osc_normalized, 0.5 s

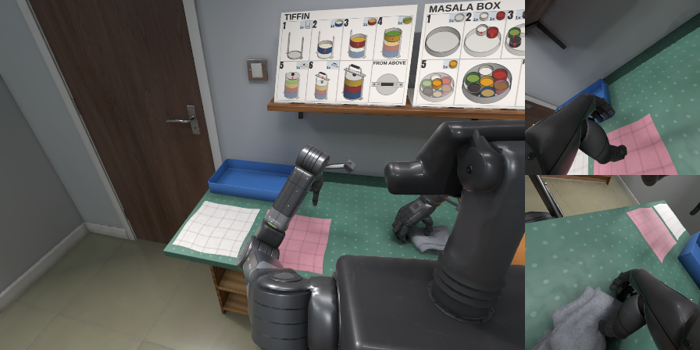R 509 -171 803, 5 -24 -97, -20 95 -25, 60, tips 15 10 124, 21 84 125, 4 84 125, -12 85 122, -28 87 109. L 550 159 932, 0 0 -100, -100 0 0, 60, tips 15 -9 124, 21 -84 126, 4 -84 125, -12 -85 122, -28 -87 109. Base. Camera -196 194 1509, 82 15 -55, 14 -99 -7

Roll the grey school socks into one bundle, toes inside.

[0.012, -0.049, -0.013, 0.000, 0.000, 0.000, 0.14, 0.000, 0.060, -0.004, 0.000, -0.062, 0.000, 0.000, -0.062, 0.000, 0.000, -0.061, 0.000, 0.000, -0.053, 0.001, 0.000, 0.000, 0.000, 0.000, 0.000, 0.000, -0.26, 0.000, 0.000, 0.000, 0.000, 0.000, 0.000, 0.000, 0.000, 0.000, 0.000, 0.000, 0.000, 0.000, 0.000, 0.000, 0.000, 0.000, 0.000]
